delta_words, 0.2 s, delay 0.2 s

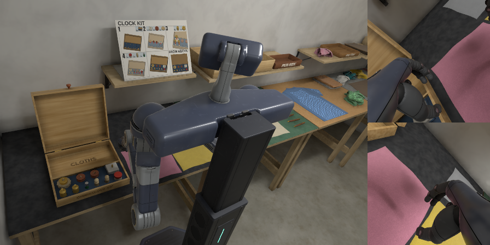R 64 912 1021, -1 100 1, -68 -1 73, 52, tips 15 13 125, 24 80 126, 7 80 125, -10 40 66, -21 39 60. L -126 887 899, 0 100 1, 36 1 -93, 51, tips 15 -14 124, 24 -80 125, 6 -80 125, -10 -40 66, -22 -39 60. Base. Camera 996, 9 59 80, 99 -15 0

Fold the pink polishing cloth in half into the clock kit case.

R right 8 down 38 away 4 tipaway 0 open 1t500500500i500500500m500501500r500500500l501500499 L right 15 down 55 away 17 cw 4 open 1t500500500i500500500m501500500r500500500l500500500 B500500500
